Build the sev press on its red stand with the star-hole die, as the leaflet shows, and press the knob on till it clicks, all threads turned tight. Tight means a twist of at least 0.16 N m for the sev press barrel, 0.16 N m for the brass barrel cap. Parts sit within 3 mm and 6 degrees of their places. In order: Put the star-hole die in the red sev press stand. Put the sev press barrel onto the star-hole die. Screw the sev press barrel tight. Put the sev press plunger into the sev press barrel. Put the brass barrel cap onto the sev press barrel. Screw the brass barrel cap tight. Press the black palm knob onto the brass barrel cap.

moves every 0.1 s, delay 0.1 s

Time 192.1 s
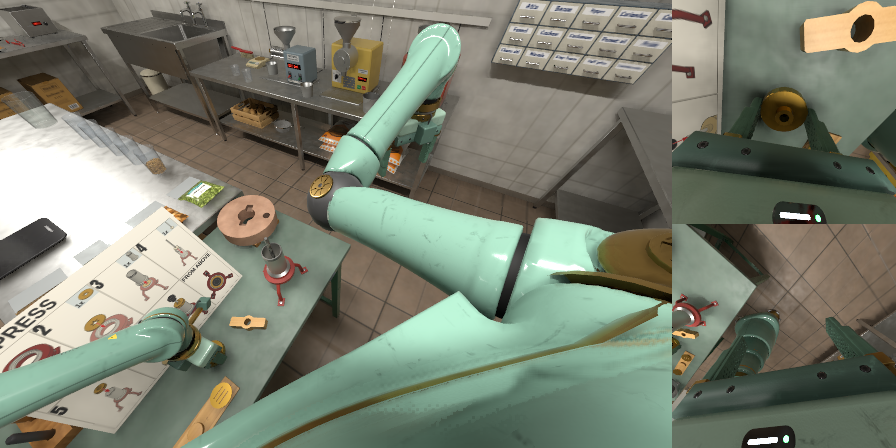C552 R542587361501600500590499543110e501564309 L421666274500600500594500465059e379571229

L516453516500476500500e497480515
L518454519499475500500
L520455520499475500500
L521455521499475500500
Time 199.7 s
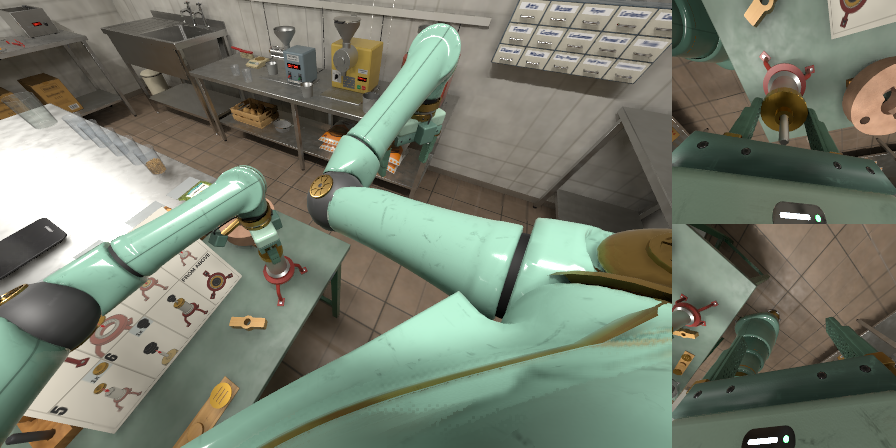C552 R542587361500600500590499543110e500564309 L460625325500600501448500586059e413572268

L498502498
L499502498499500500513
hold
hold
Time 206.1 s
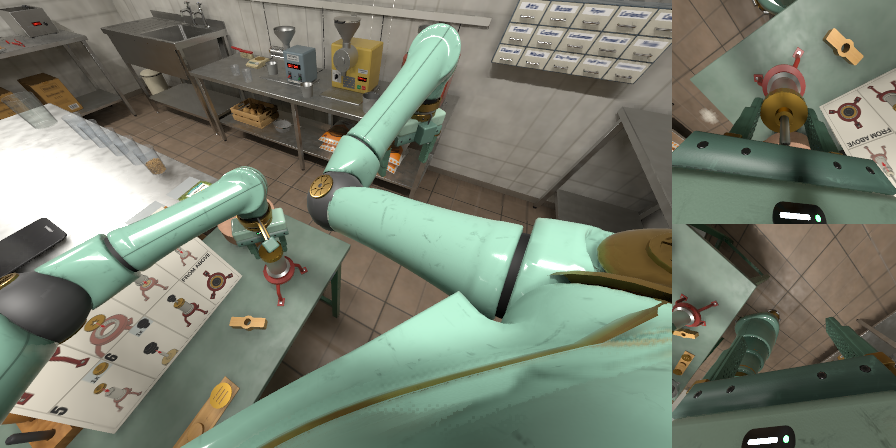C552 R542587361500600500590499543110e501564309 L460626325500600500401500490058e412568269

L500501499500557499500
L499501499500556499500
L499501499500557499500
L499501499500553499500
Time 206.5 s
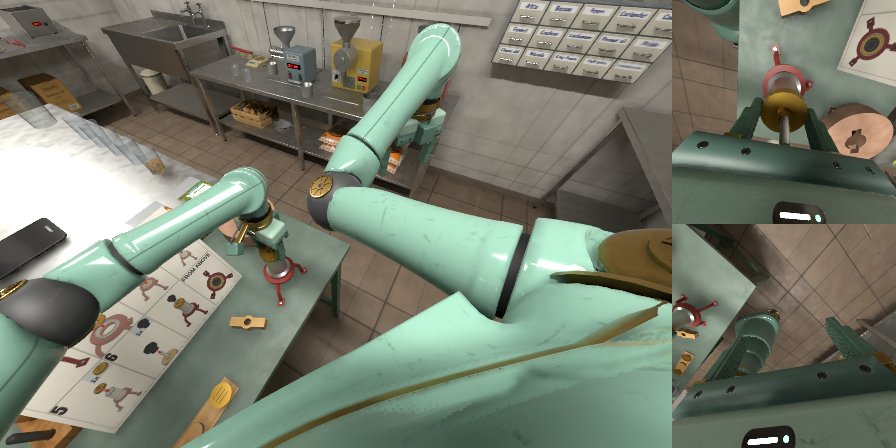C552 R542587361500600500590499543110e501564309 L460626325499600500419499559058e413570269

L499501499500533499500
L499501499500512499500
L499501499499502499500
hold
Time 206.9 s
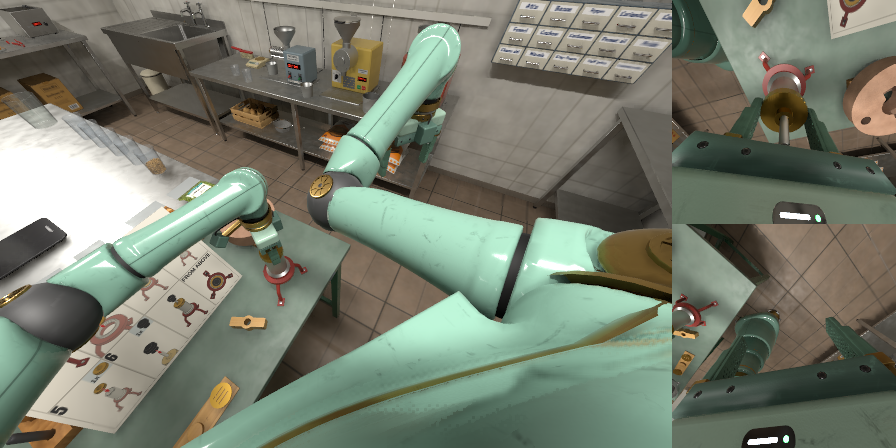C552 R542587361500600500590499543110e501564309 L460626325500600501449499586058e413572268

hold
L499501498499500500514
hold
hold
hold
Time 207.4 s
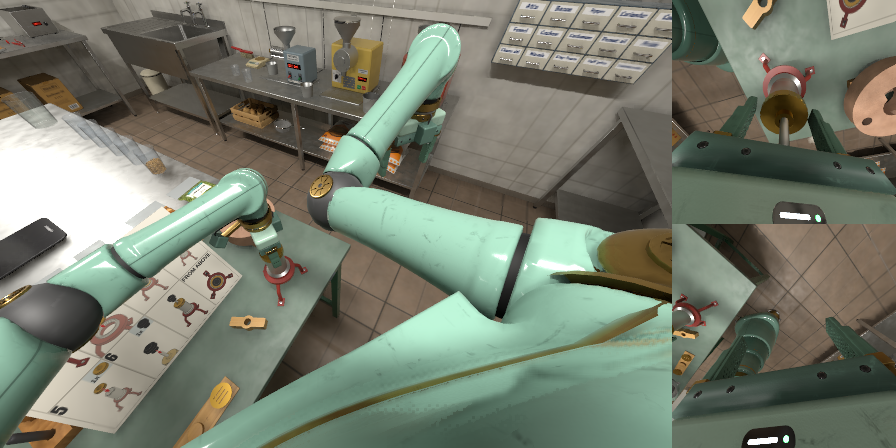C552 R542587361501600500590499543110e501564309 L460627325500600500450500586072e413572268

L501499500500495500500
L501499500500476500500
L500499500500456500500
L500499500500446500500
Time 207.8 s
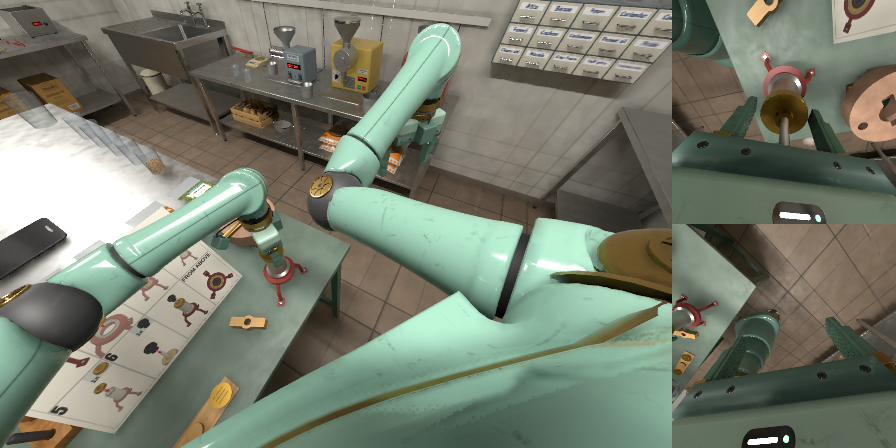C552 R542587361500600500590499543110e501564309 L460626325500600500437500578072e413572268

L500500499499443500500
L500500499499443501500
L500499500499443501500
L501499500500443500500
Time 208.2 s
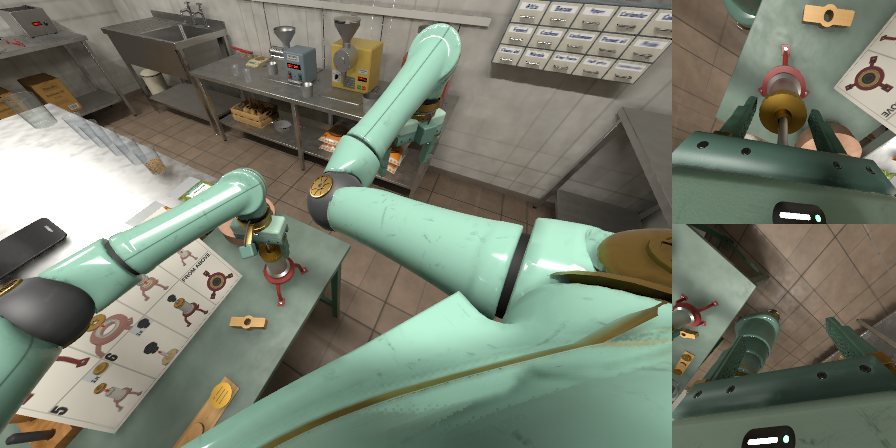C552 R542587361501600500590499543110e501564309 L460627325500600500400500497072e412568269

L500500500500444500500
L500499500499444501500
L500499499499443501500
L501499499499443500500
